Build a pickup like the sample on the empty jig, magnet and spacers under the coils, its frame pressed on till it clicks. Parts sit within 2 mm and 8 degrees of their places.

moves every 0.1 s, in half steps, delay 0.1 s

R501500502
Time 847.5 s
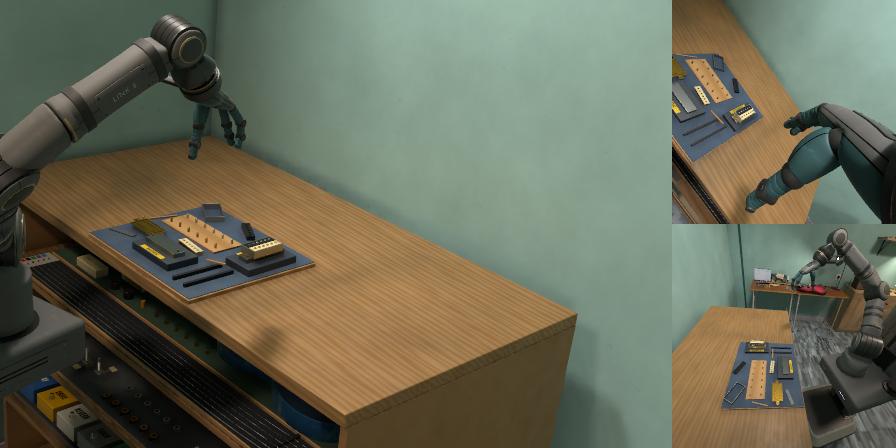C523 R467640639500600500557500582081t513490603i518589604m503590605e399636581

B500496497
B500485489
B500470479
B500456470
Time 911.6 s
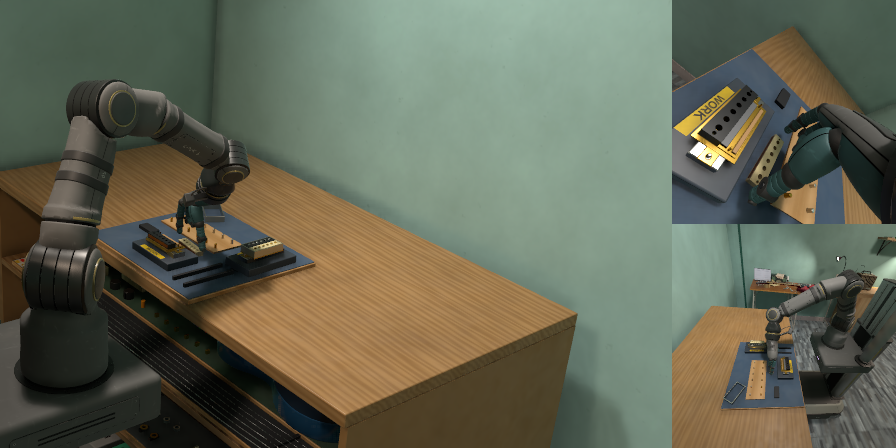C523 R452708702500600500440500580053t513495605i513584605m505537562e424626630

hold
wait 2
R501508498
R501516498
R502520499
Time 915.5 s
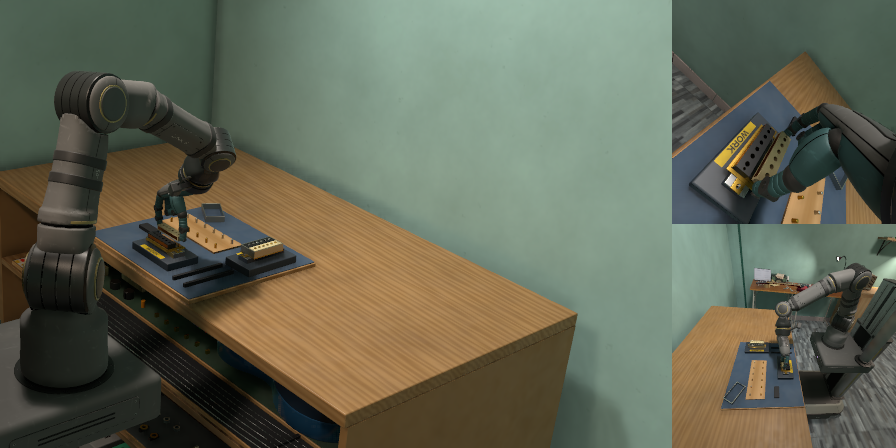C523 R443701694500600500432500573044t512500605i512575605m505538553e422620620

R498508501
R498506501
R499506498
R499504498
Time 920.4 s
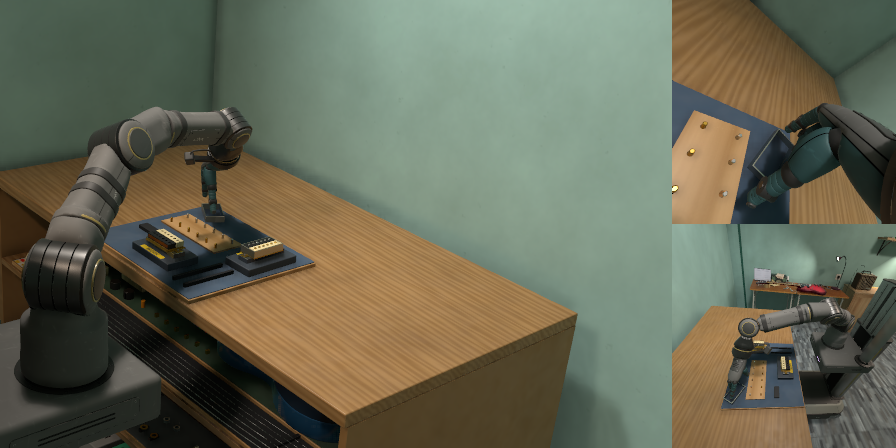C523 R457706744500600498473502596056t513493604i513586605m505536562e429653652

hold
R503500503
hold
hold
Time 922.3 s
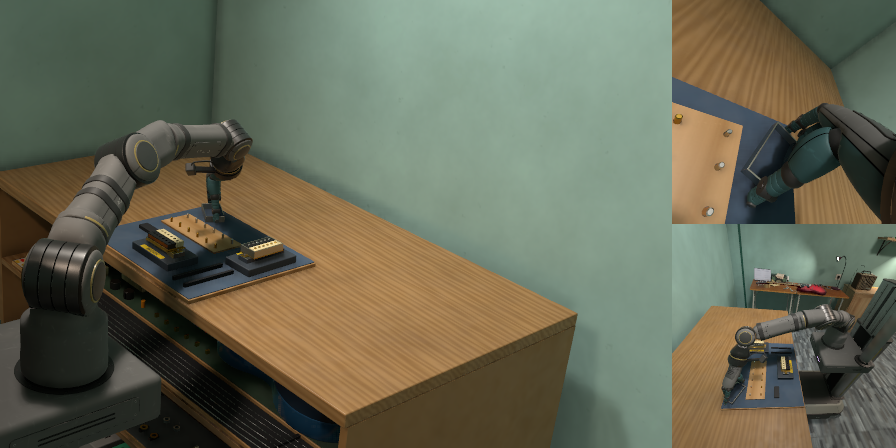C523 R458711747500600500476500597053t513494605i513584605m505536562e430656653

Rt500504500i500495500
Rt500502500i500497500
Rt500506501i500494501m500500499
Rt500509501i500491501m500500497
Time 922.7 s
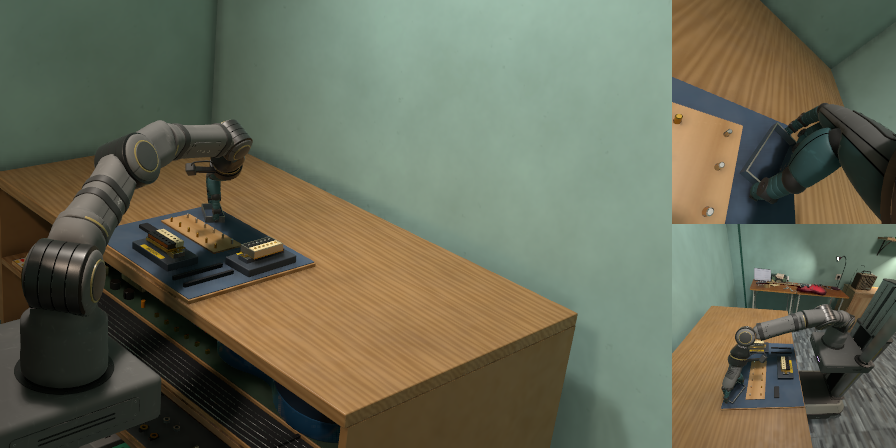C523 R458711747500600500476500597048t513498604i513580605m505536562e430656653

hold
R499494498t500509501i500491501m500500497
R499486498m500500497
R497472488500498500500
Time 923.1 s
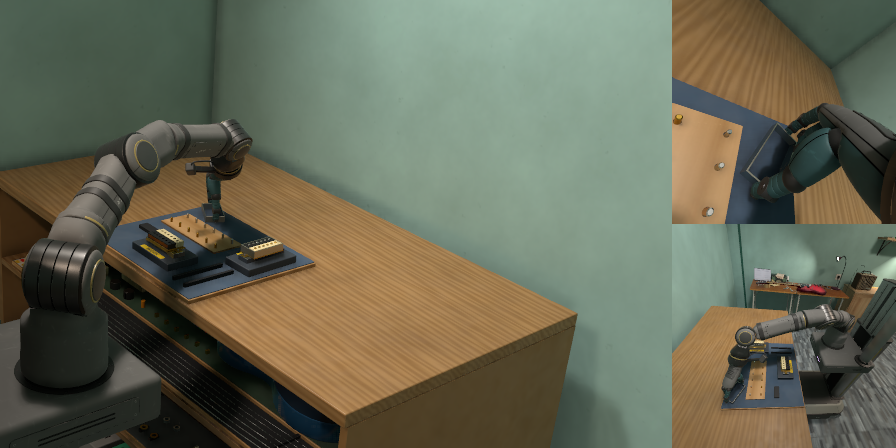C523 R458711747500600500476500597046t513499605i512579605m505536558e430656653

R494456469500490500500m500500497
R485450442500482500500
R477452413500474500500e466412451
R469460392500470500500i501491501m500500498
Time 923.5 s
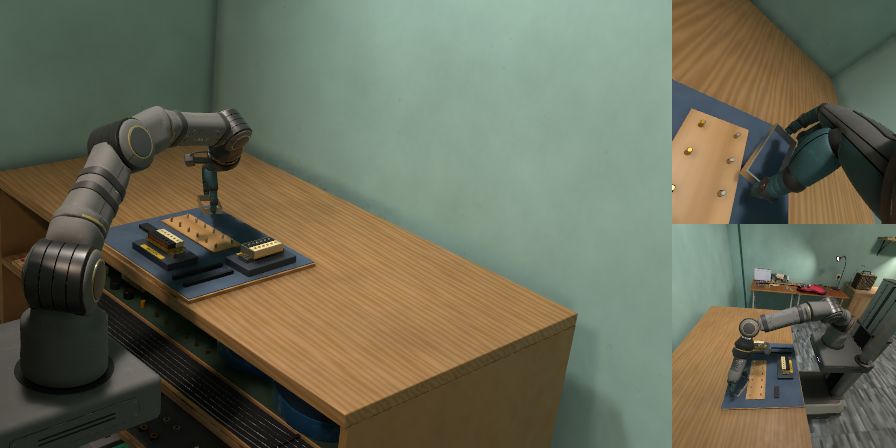C523 R456703740500600500469500595046t513499605i512579605m505536555e428648650

R466470381498468501500
R465478377499468502500
R465484377498468501500m500501499
R464490379498470501500
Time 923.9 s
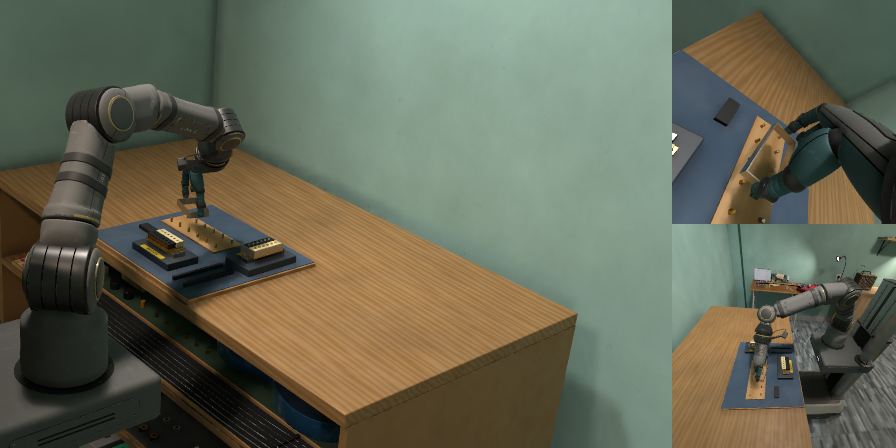C523 R449698718500600501451499587046t513499605i513579605m505537553e422631637

R465496383496470501500
R470502394496472501500
R477510415496476501500
R485514442498484501500
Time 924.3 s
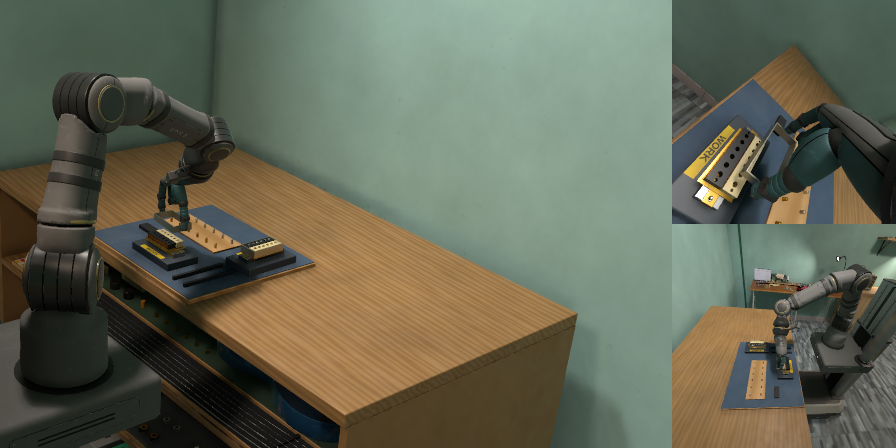C523 R443698697500600500436500576047t513499605i513579605m505537553e421621621

R494514470
R499508490
hold
hold
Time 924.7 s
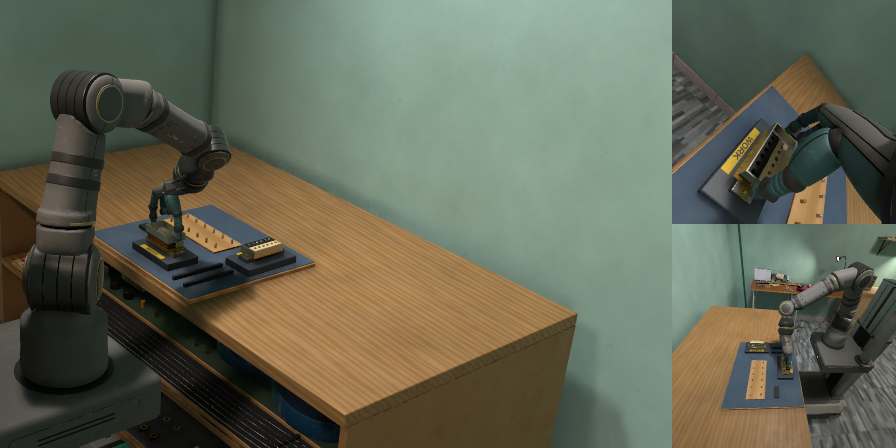C523 R441700692500600500432500573047t513499605i513579605m505537553e422619617

R502500499
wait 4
R502500501
hold
R502500501
R502502499502502501500
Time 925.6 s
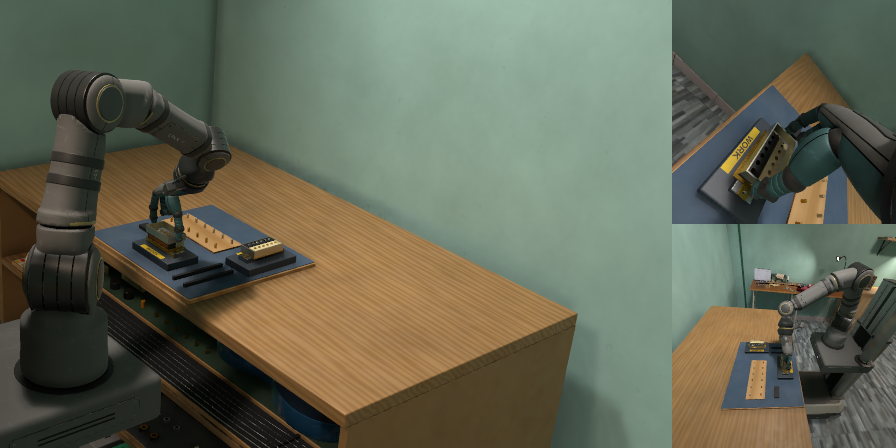C523 R441700692500600500432500573047t513499605i513579605m505537553e422619617

R502506499
R502510499
R500510500500500500500
R500512500
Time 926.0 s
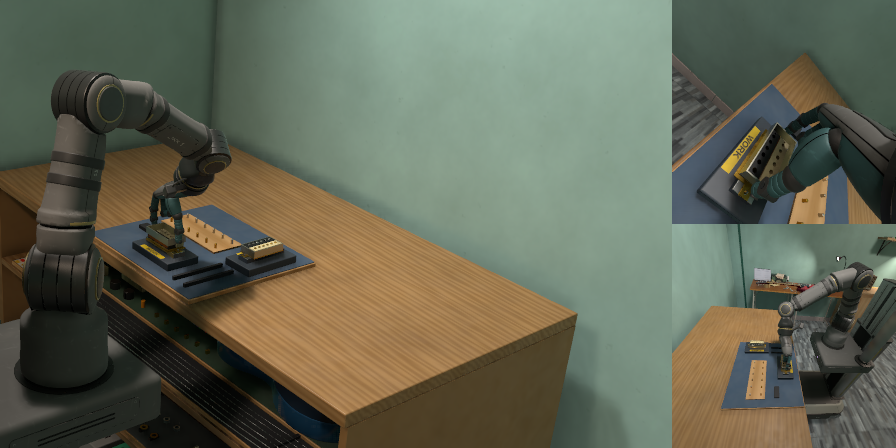C523 R441702692499600501432499574047t513499605i513579605m505537553e422619617

R502512499
R502512499
hold
hold
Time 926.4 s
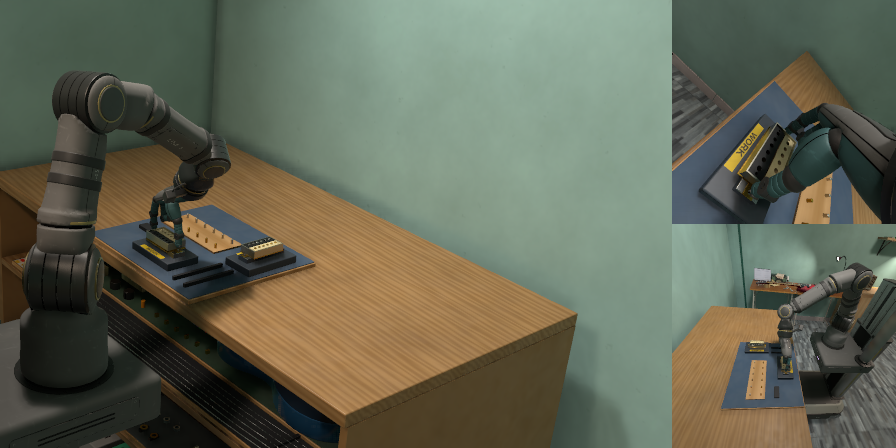C523 R441704692500600500432499574047t513499605i513579605m505537553e422620619

Rt501508501i500492501
R502498499t501503500i500497500
R502492499t500499500i500501500
R502486499t500499500i500501500
R501482498t500498500i500502500
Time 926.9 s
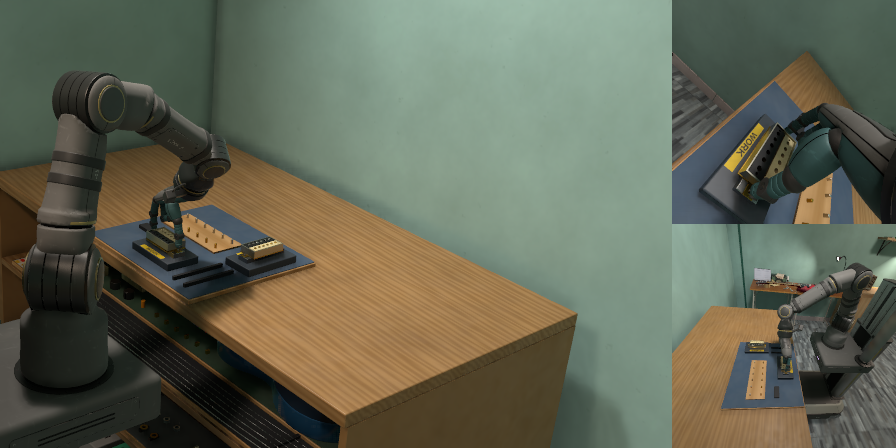C523 R441703692500600500432499574049t513498604i513580605m505537553e422620619

R501482496500498500500t500498500i500502500
Rt500498500i500502500
Ri500502500m500499504
R502498499t500499500i500502500m500499506
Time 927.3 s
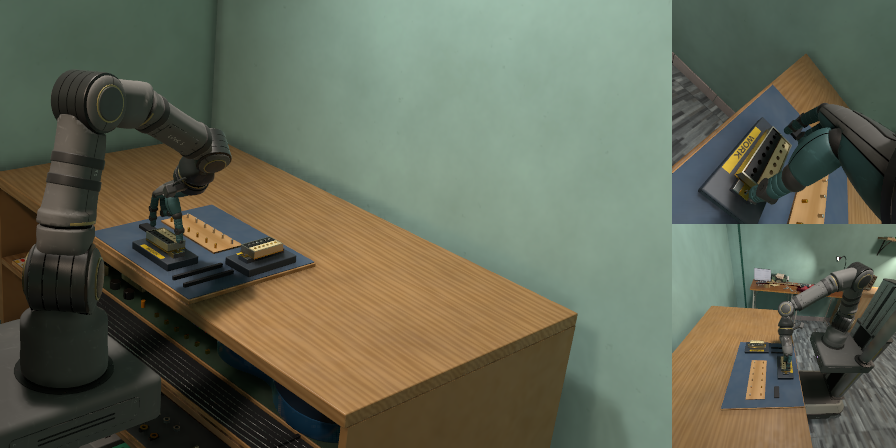C523 R441701692500600500432499573053t513495604i513583605m505537554e422619617

Rm500499507
Rm500500505
Rt500503500i500497500m500500504
Rt500509500i500491500
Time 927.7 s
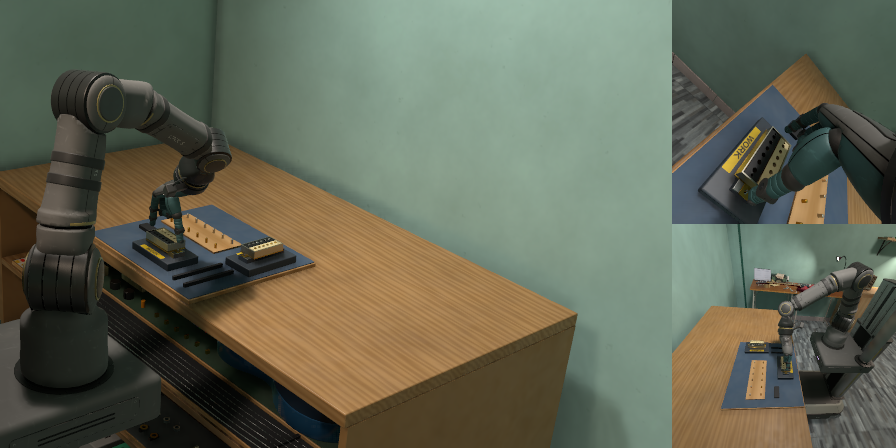C523 R441701692500600500432499573053t513494604i513585605m505536561e422619617

Rt500505501i500495501
Rt500518501i500483501m500500498
Rt500503500i500497500m500501500
Ri500501499
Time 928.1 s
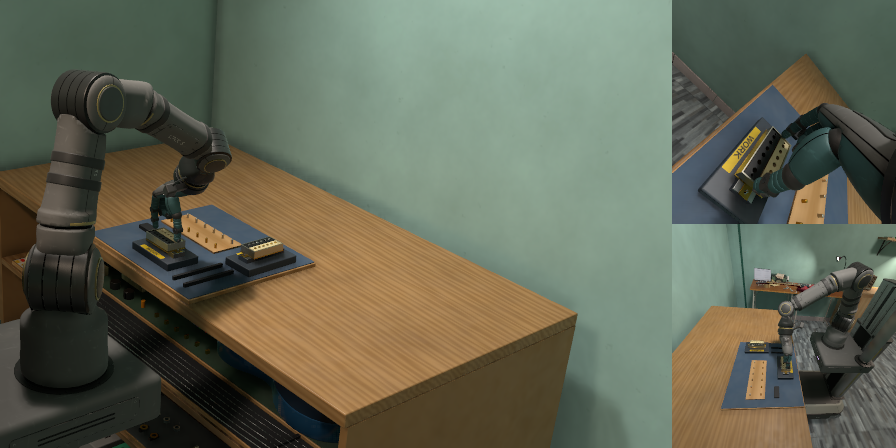C523 R441701692500600500432499573034t513507606i513571607m505536561e422619617

Ri500505499m500500501
Rt500515499i501484499m500500499
Rt500499500i500500499m500500501
Rt500508499i500492499m500500499
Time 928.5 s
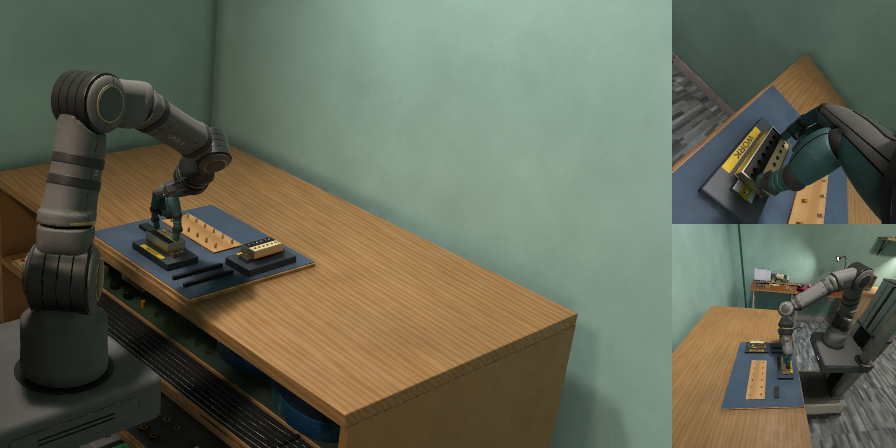C523 R441701692500600500432499573028t513511605i513566606m505537562e422619617

Rt500493500i500508500m500500501
hold
Rt500494500i500506500
hold
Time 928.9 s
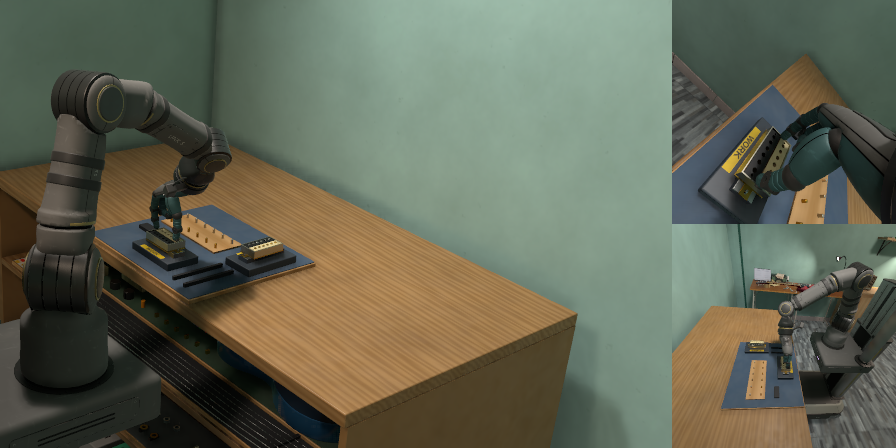C523 R441701692500600500432499573035t513507605i513572606m505537562e422619617

hold
R502502499
R502506499e494504510
R502512499
R500514500
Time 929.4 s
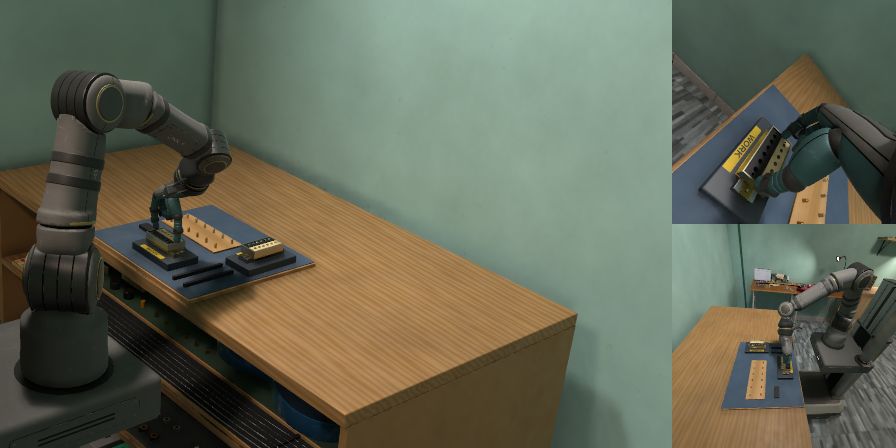C523 R441702692500600501432499573037t513505605i513573605m505537563e422619617

R502516499498500501500
R502520499
R502522499
R500522500
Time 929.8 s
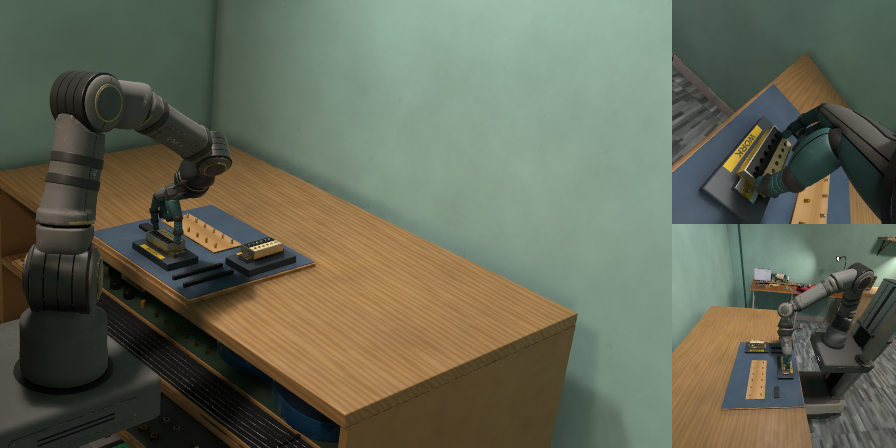C523 R441702692499600501432499573038t513505605i513574605m505537563e421620619

R500522500
R500520500
R500506500
R502492499i500500501
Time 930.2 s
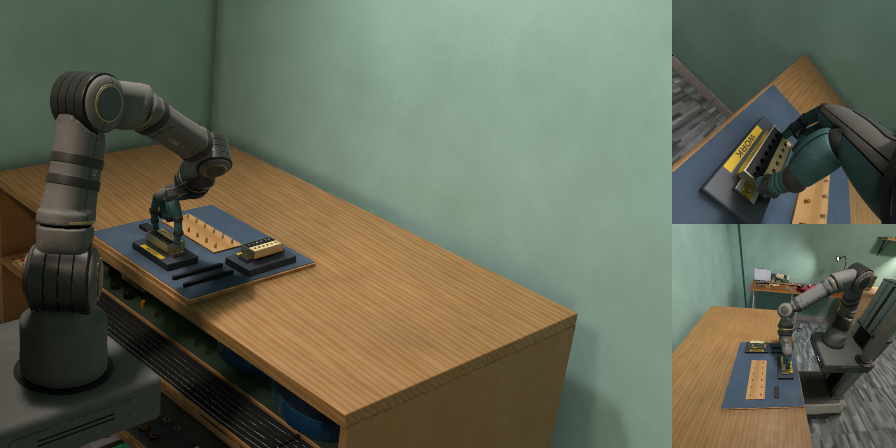C523 R441702692498600502432498573038t513505605i513574605m505537563e421620619

R502474499t500500499
R500460500
R499466498
Rt500500501
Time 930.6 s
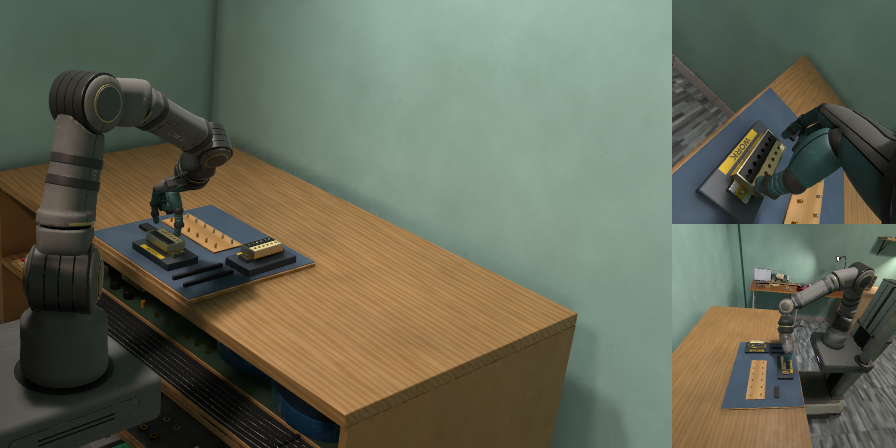C523 R441697692499600500432499573038t513505604i513574606m505537563e421619616

R502496499t500500501
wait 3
R502500499
hold
R502502501
hold
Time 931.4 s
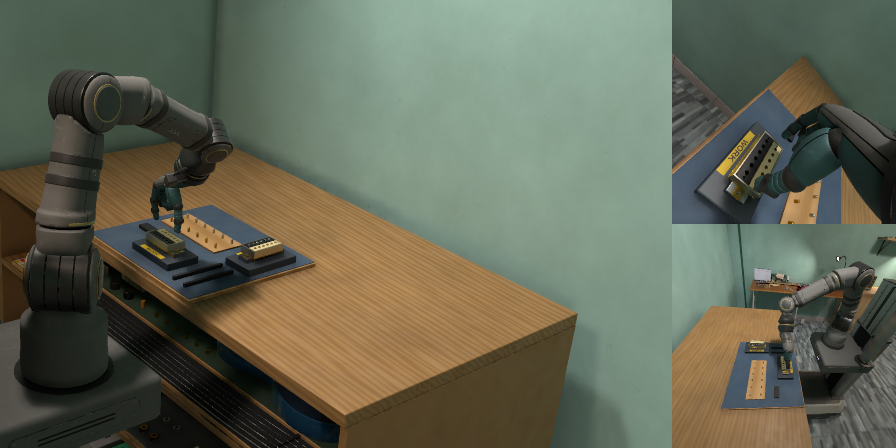C523 R441697692499600500432500573038t513505605i513574606m505537563e421619616

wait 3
Rt500498500i500502500
Rt500494500i500507500
Rt500489500i500512499
Rt500487499i500512498
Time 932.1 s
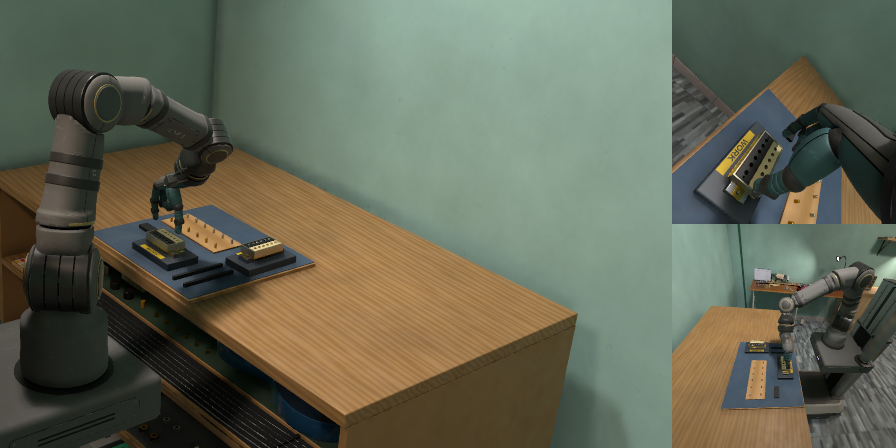C523 R441697692499600500432500573044t513501605i512579606m505537563e421619616

Rt500491498
hold
hold
hold
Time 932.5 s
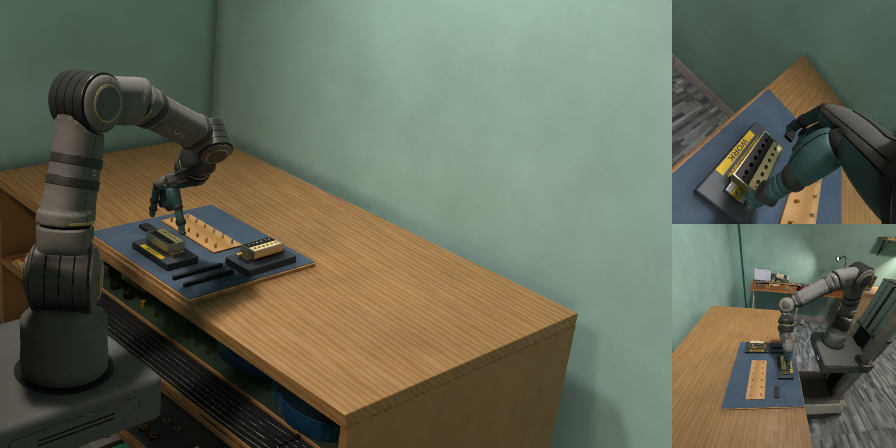C523 R441697692499600500432500573060t513490603i512588604m505537563e421619616

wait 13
R503496505500508500500t500508501i500496501
R507492511500518500500t500511497i500491499
R510490514500524500500t500514491i500488494
R510492514500526500500t500513487i500487487
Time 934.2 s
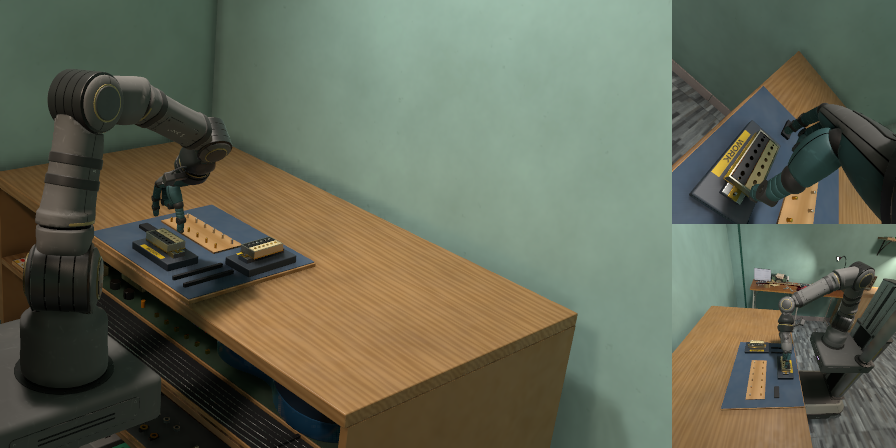C523 R442696693499600500437500578047t513499603i512580604m505537563e421619616

R510496516502526499500t500511490i500490488
R511498518502526499500t501511494i501491493
R511500518500524500500t501510498i502490498
R511502518500524500500t501511499i501489500
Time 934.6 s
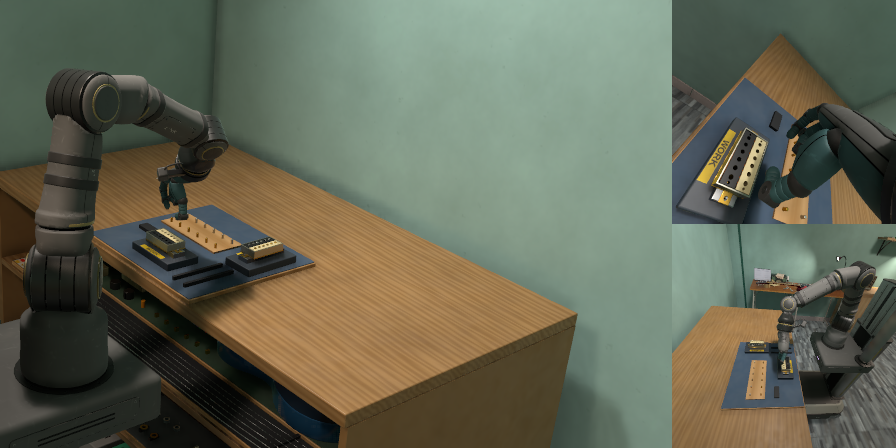C523 R444695696500600500451500587025t514514591i513566592m505537563e421618614

R511504518500526500500t501509500i502488500
R511504518500526500500i501489500
R511504518500526500500i500495500
R511504518502524499500t500505500i500497500
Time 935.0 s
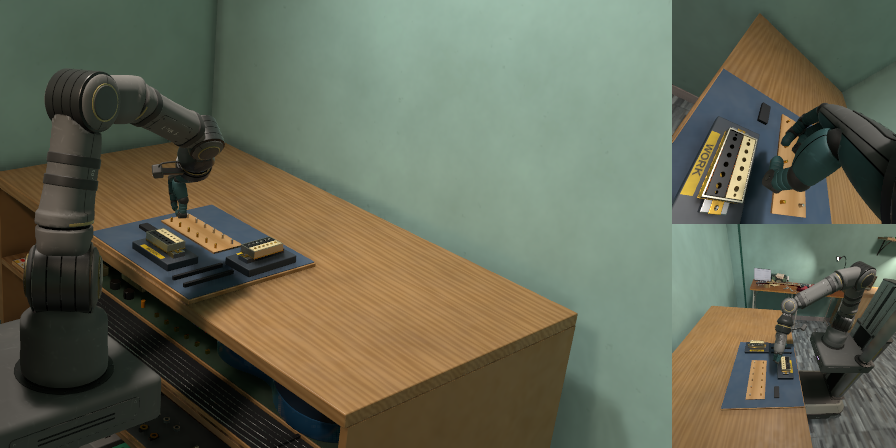C523 R445696700499600500466500594008t515524591i515552592m505537563e420618615

R512506515502524499500t499497499i500497499
R510506516500526500500t500505497i502489495m500500498
R510506516500526500500t500501500i500499500m500500499
R511506518500526500500m500500501
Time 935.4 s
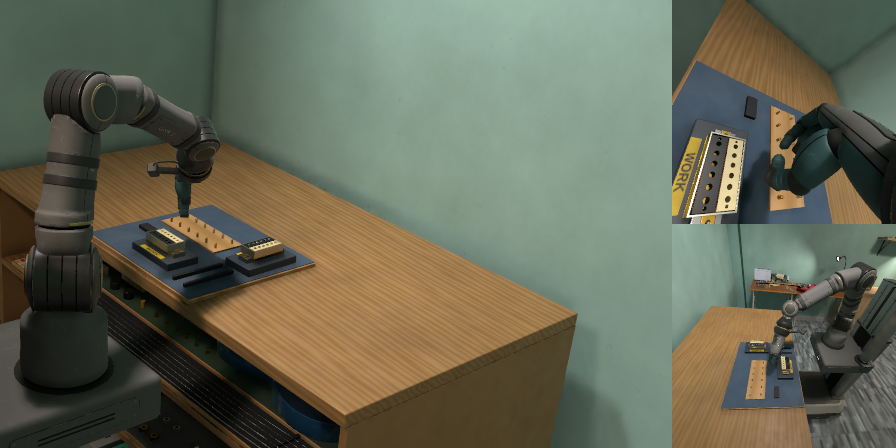C523 R448697704499600500484500599001t515528589i516545590m505537561e419619616

R511508518500524500500t500501501m500500501
R509508516500524500500t501505497i501495497m500500499
R509508516499524498500t500501500i500501500m499500500
R510508516501526498500m500500501e481506515
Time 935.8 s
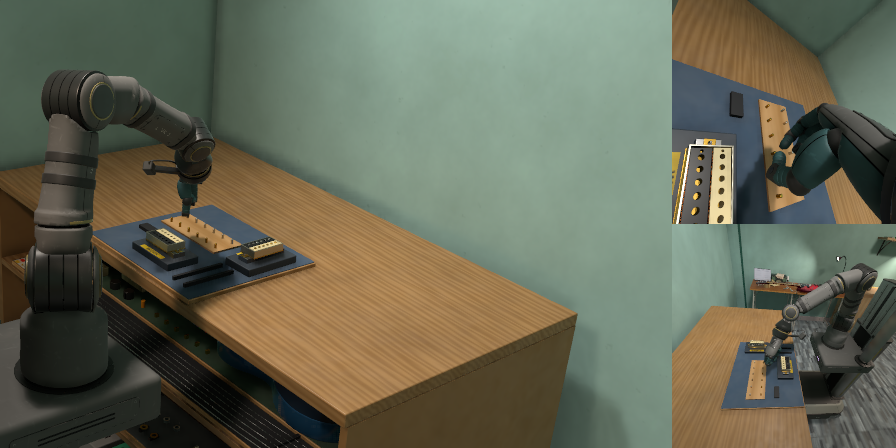C523 R449699707499600500498500600000t515530589i516546590m505537562e418620618

R510510516502526499500m500500501
R510510514500526500500
R510510514500526500500
R508512514500524500500
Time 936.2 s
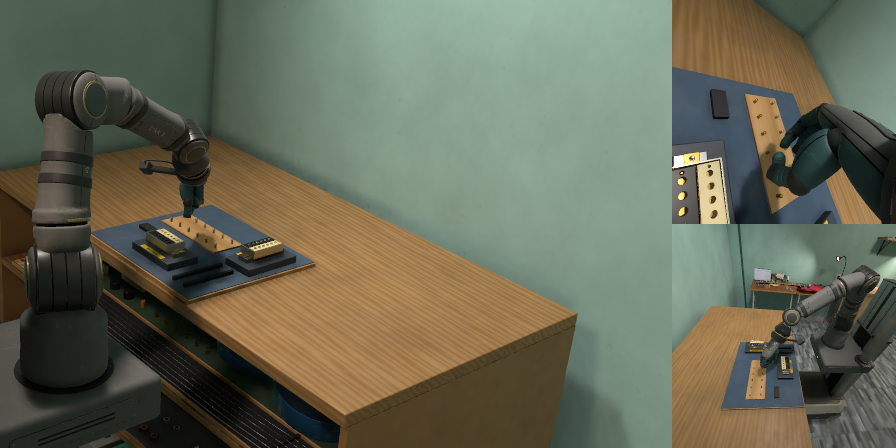C523 R451701710500600500515500599002t515529591i515550591m505537563e415621621

R508512514502524499500
R510514514500526500500
R509514512500526500500
R509514512500526500500
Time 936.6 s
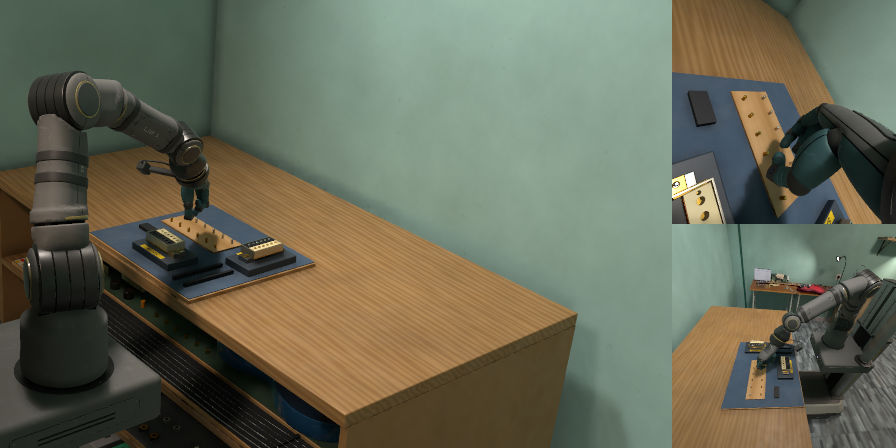C523 R452703712500600500531500595002t515529591i515550591m505537563e411623625

R507514511500524500500
R505516509500524500500
R506518507499524498500
R505520505499526498500
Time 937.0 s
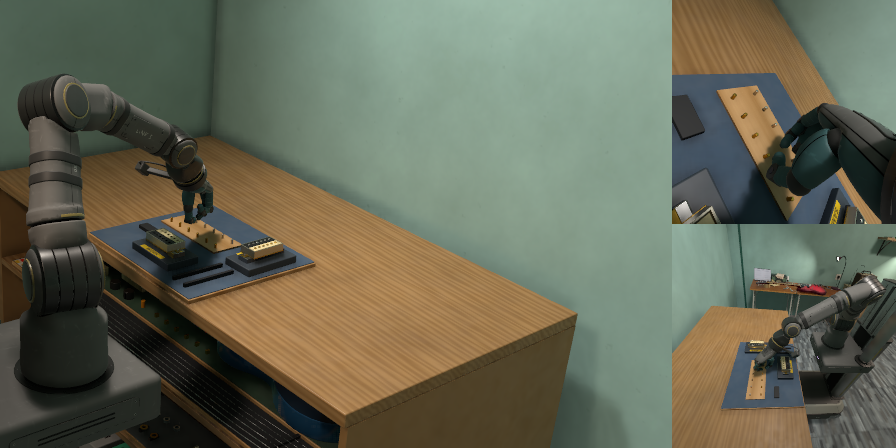C523 R453706714499600500546500589002t515529591i515550591m505537563e406626629

R505520505500526500500
R503520503502524499500
R502522501502516499500
R502524499
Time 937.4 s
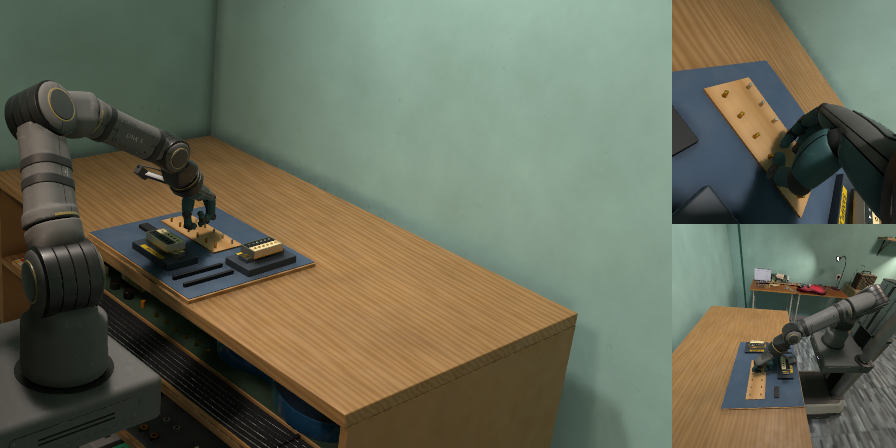C523 R454710715500600500560500580002t515529591i515550591m505537563e400631633

R502518499
hold
hold
hold
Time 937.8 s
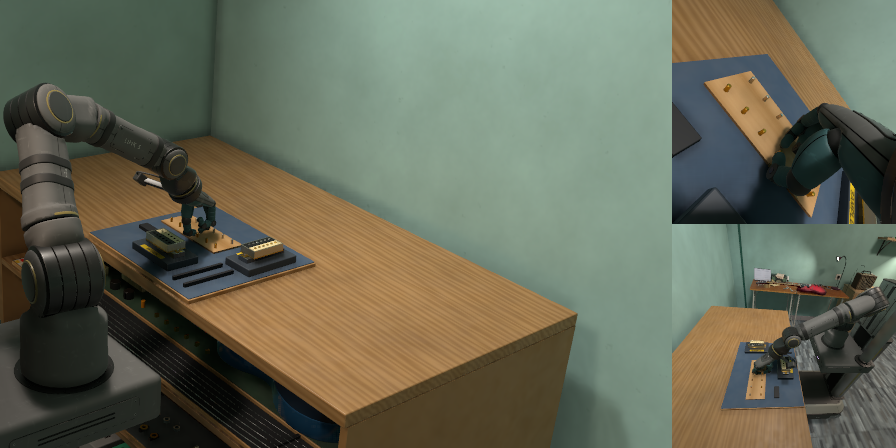C523 R454713715500600500561500579002t515529591i515550591m505537563e399633635

Rt500503500i500498500
Rt500506500i500495500
hold
Rt500504500i501495500
Rt500499500i500499500
Rt500501498i500498498m500500498
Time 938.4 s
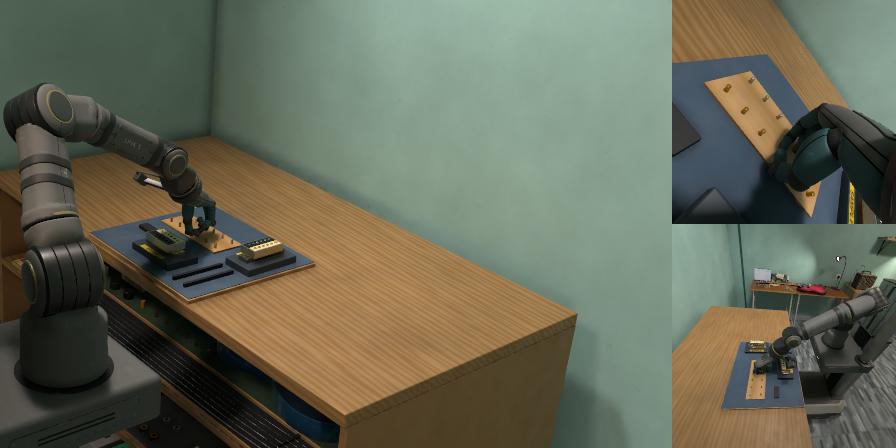C523 R454713715500600500561500579000t515533591i516546592m505536562e399633635

Rm500500497
Rt501503499i501497499
Rm500500497
hold
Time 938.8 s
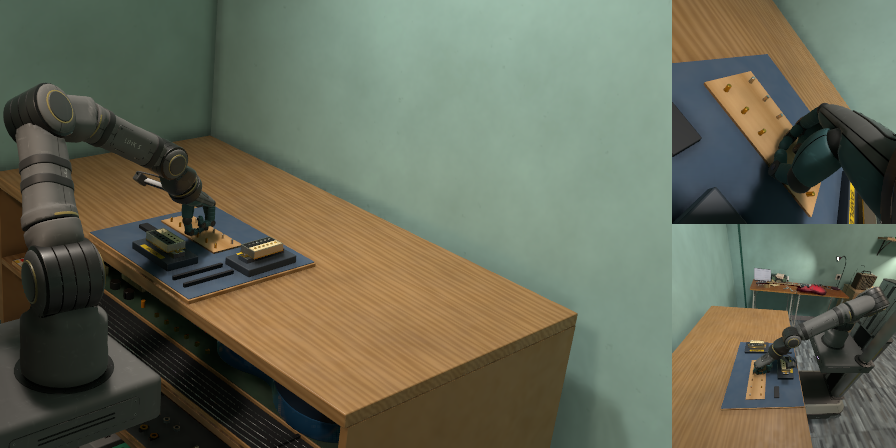C523 R454713715500600500561500579000t515532590i516546591m505537560e399633635

Rt500503499
hold
Re510494497
R502498499
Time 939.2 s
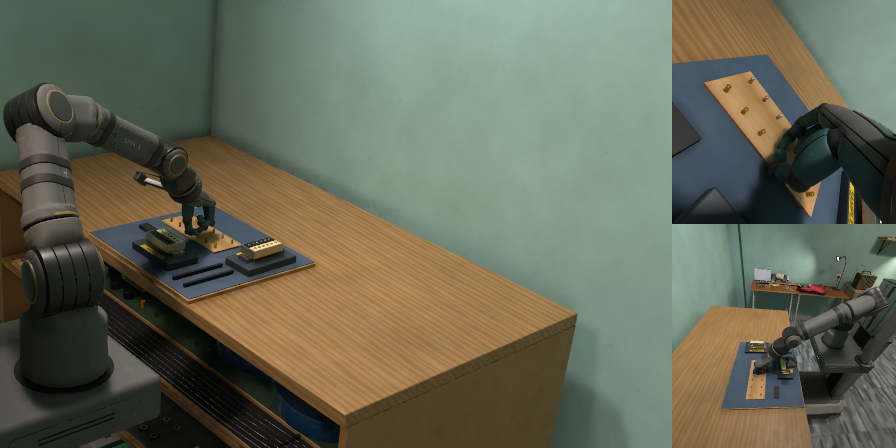C523 R454713715500600500561500579000t515533591i516545592m505537558e399633635

R502496499
R502492499
R502488499
R501480498
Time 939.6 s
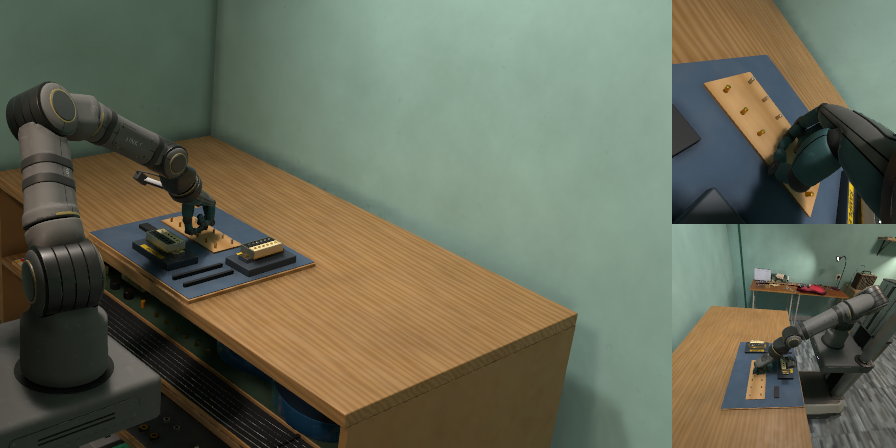C523 R454713715500600500561500579000t515533591i516545592m505537558e400632634

R496466493
R487454483
R472446464
R459450447
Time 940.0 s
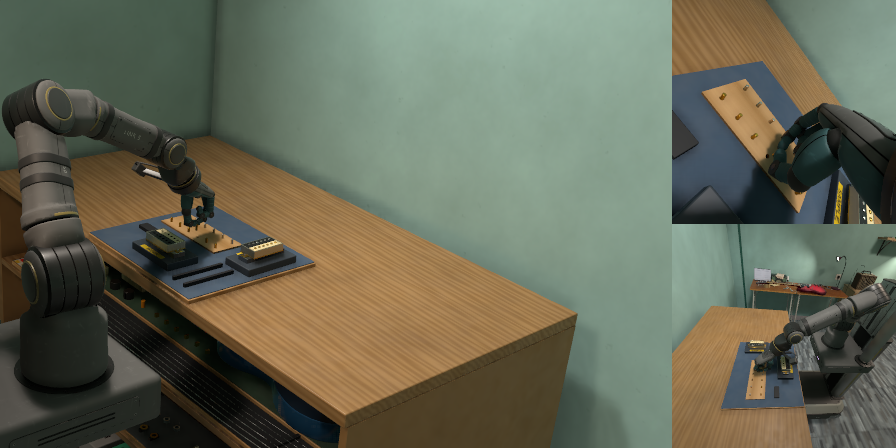C523 R453707714500600501561499579000t515533591i516545592m505537558e399630631

R448462435
R447480433498500501500
R454498444
R468512457
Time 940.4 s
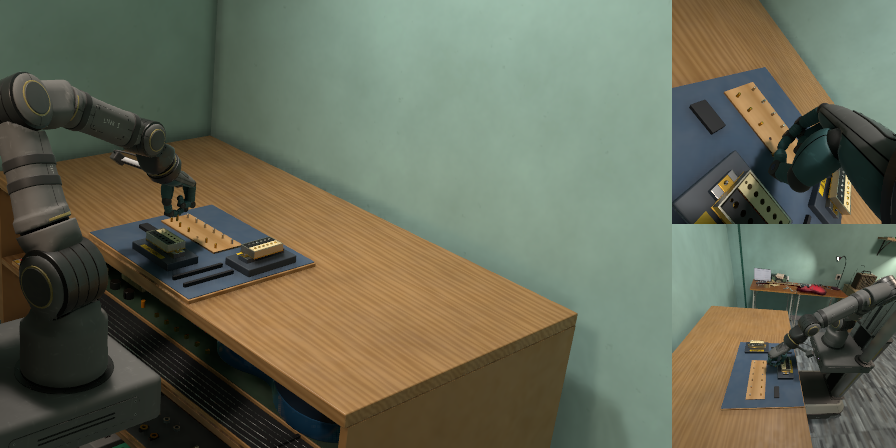C523 R444700704500600501561499579000t515533591i516545592m505537558e393624617

R483516476
R495512489
R501506498
hold
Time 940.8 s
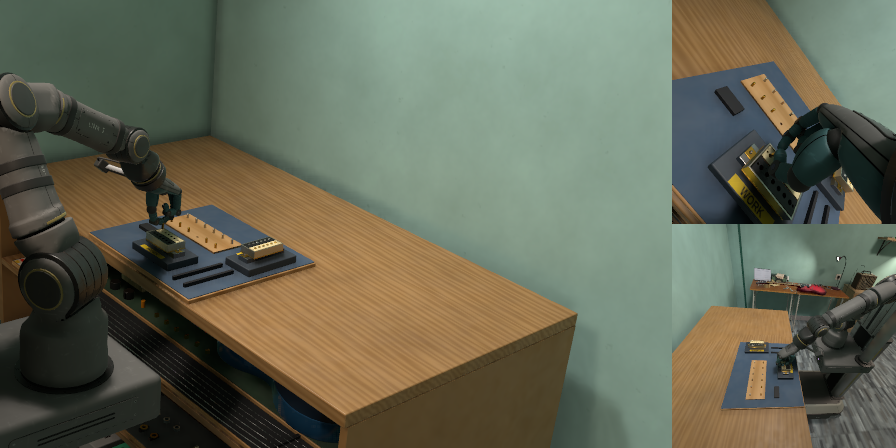C523 R439702698500600500561500579000t515533591i516545592m505537558e391624612

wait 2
R502500499
R502502499
R502504499
R502506499
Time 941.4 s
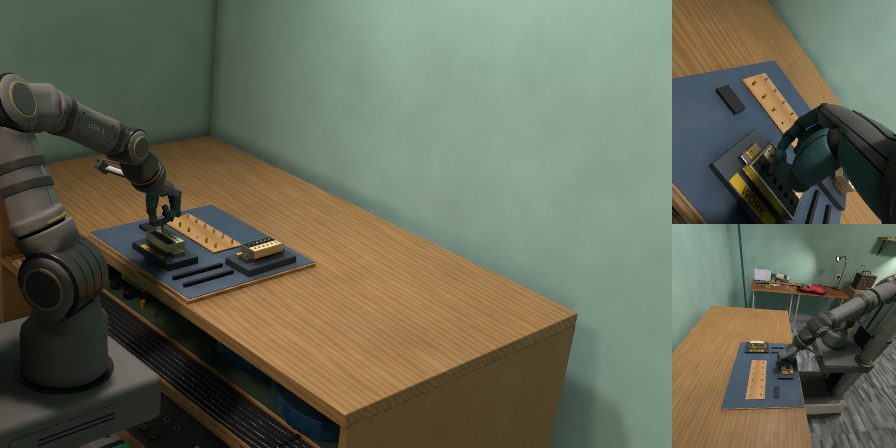C523 R439703698500600500561500579000t515533591i516545592m505537558e391624613

R502508499
R502512499
R502512499
hold
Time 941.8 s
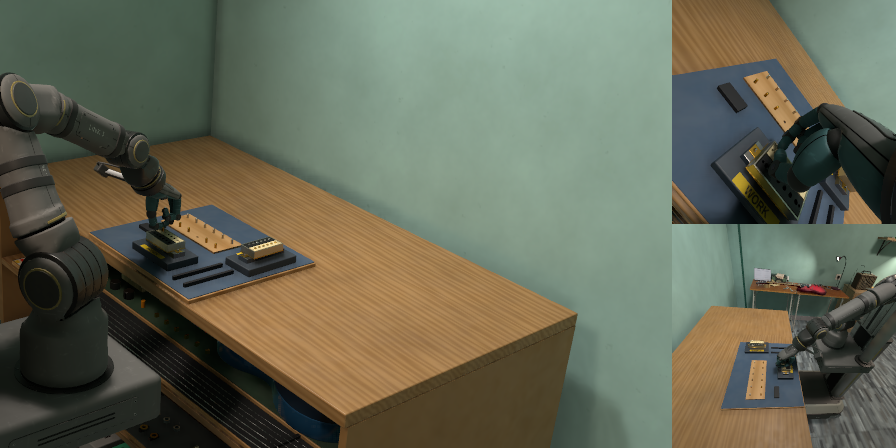C523 R439704698500600500561500579000t515533591i516545592m505537558e391624613

hold
hold
hold
hold
hold
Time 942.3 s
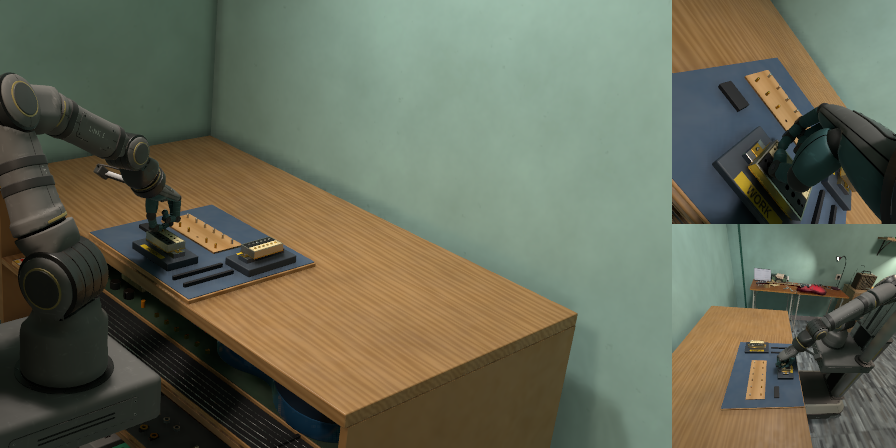C523 R439705698500600500561500579000t515533591i516545592m505537558e391624614

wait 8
R502498499t501501499i500499499
R502496499t501500500i500499500
R502492499t500499500i500501500
R504488501t500498500i500502500
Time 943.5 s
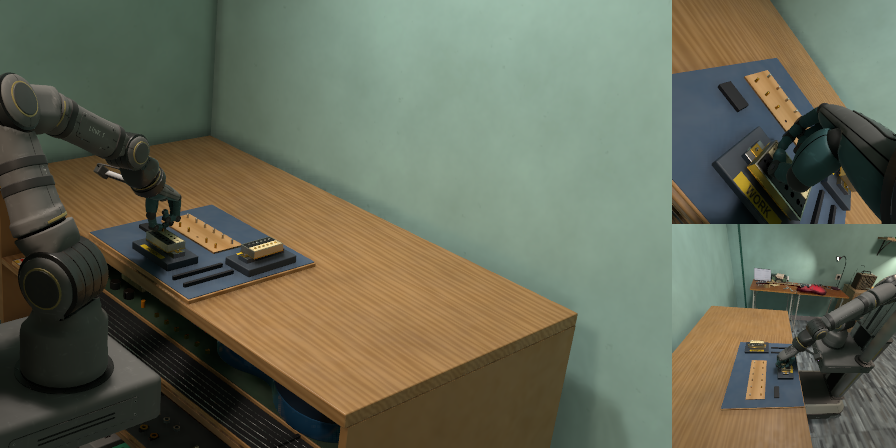C523 R439705698500600500561500579000t515532591i516545592m505537558e391624614

R517484510t500497500i500504500
R537482521i499504500m500500502
R559492534m500500503
R573504541m500500503
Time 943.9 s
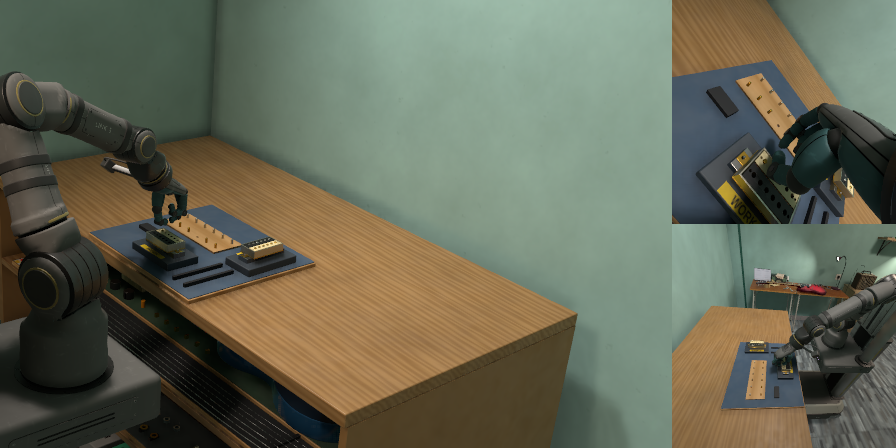C523 R443702701500600500561500579001t515530591i516549592m505536559e393624615

R575520542
R569530540m500500502
R551538530
R534542518
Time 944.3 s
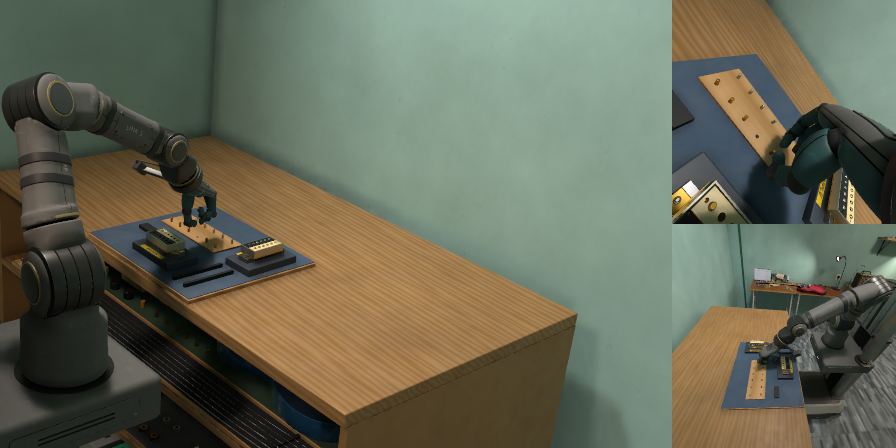C523 R456706708500600499561501579001t515529591i515550592m505536562e401626626

R516538506
R507530502
R502518499i500500499
hold
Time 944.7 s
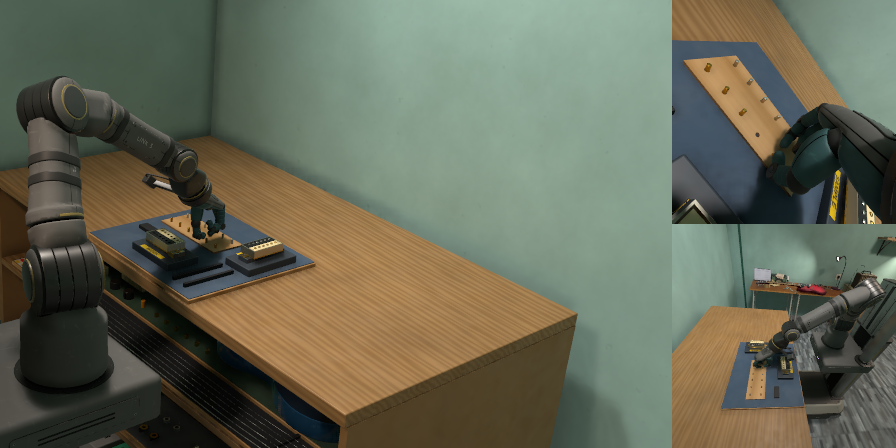C523 R459713710500600500561500579002t515529591i515550592m505536562e405628631

hold
hold
R504500499
R506500498
hold
